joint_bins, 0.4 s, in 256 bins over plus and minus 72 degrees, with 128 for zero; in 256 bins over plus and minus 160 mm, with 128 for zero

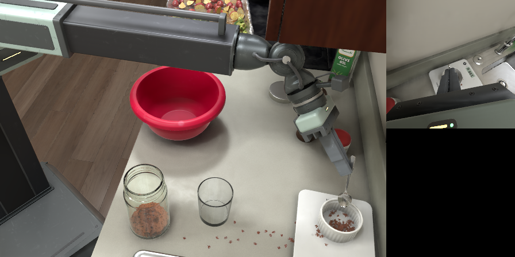R joints -31 330 -30 -53 21, 964 431 179, 72 -3 -69, 23 -93 28, 1. Torso joints 772. Camera 1102 -145 821, -49 49 -72, 71 70 0

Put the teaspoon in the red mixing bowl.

134 56 170 146 144 0 129
